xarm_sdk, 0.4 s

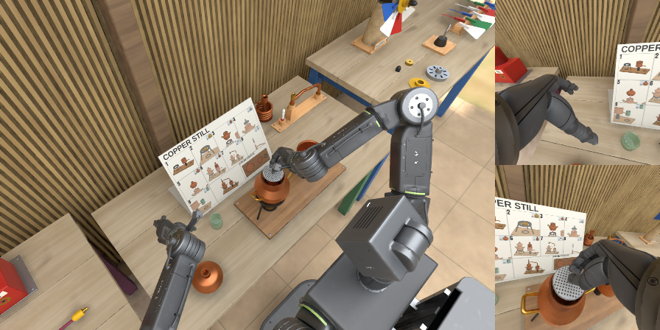R 459 -119 269, 28 26 -93, 76 -65 5, 4, tips 13 30 104, 20 44 105, 6 50 105, -9 36 47, -18 35 42. L 521 221 242, 26 -46 -85, -86 -51 0, 81, tips 12 10 103, 20 -88 105, 5 -89 105, -8 -34 56, -18 -33 50. Base. Camera 95 333 1099, 42 -39 -82, -68 -73 0
right.set_servo_cartesian([459.1, -119.0, 269.3, 176.9, -22.0, 50.9])
right.set_gripper_position(42)
right.move_thumb(13.3, 30.3, 103.7)
right.move_index(20.2, 44.3, 104.9)
right.move_middle(5.6, 49.5, 105.1)
right.move_ring(-8.6, 36.0, 47.0)
right.move_little(-18.4, 34.9, 42.4)
left.set_servo_cartesian([520.9, 221.1, 242.2, 179.8, -31.9, -59.5])
left.set_gripper_position(850)
left.move_thumb(12.4, 10.1, 103.0)
left.move_index(20.1, -88.5, 104.6)
left.move_middle(4.9, -89.0, 105.2)
left.move_ring(-8.3, -33.6, 55.7)
left.move_little(-18.0, -32.5, 50.4)
base.move(0.0, 0.0, 0.0)

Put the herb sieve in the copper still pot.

right.set_servo_cartesian([458.6, -118.6, 266.4, 177.2, -22.1, 50.9])
right.set_gripper_position(0)
right.move_thumb(13.9, 41.4, 100.1)
right.move_index(19.4, 41.2, 103.8)
right.move_middle(5.0, 41.5, 101.2)
right.move_ring(-9.0, 35.5, 46.6)
right.move_little(-18.0, 34.9, 42.3)
left.set_servo_cartesian([520.8, 220.7, 242.6, 179.8, -31.8, -59.5])
left.set_gripper_position(844)
left.move_thumb(12.4, 11.0, 102.5)
left.move_index(20.1, -88.6, 104.7)
left.move_middle(4.9, -89.6, 105.2)
left.move_ring(-8.4, -33.7, 55.1)
left.move_little(-17.9, -32.5, 50.4)
base.move(-0.2, -0.1, 0.0)
